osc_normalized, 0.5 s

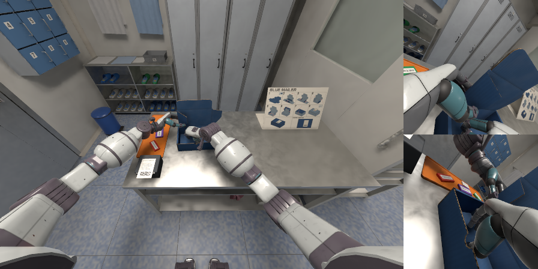R 719 58 829, 30 1 -95, 57 80 19, 43, tips 19 28 153, 29 91 155, 6 92 155. L 788 125 925, 6 -94 -35, -100 -7 0, 27, tips 21 -31 154, 30 -80 154, 6 -77 155. Base. Head 0 48. Camera 122 0 1533, 67 0 -74, 0 -100 0

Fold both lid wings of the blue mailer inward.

[-0.003, 0.002, -0.001, 0.000, 0.000, 0.000, 0.11, 0.013, -0.025, 0.003, 0.000, 0.000, 0.000, 0.000, 0.000, 0.000, 0.011, -0.033, 0.006, -0.002, -0.005, -0.003, 0.65, 0.000, 0.000, 0.000, 0.000, 0.039, 0.001, 0.000, 0.006, -0.005, 0.000, 0.000, 0.000, 0.000, 0.000]
